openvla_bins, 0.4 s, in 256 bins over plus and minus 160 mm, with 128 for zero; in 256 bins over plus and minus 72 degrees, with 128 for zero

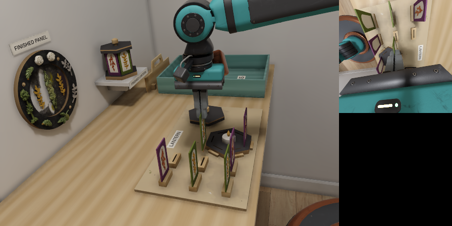R 81 0 719, 11 88 46, -95 -3 30, 2. Camera 512, -11 -88 -46

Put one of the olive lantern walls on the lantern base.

162 101 161 124 94 110 0
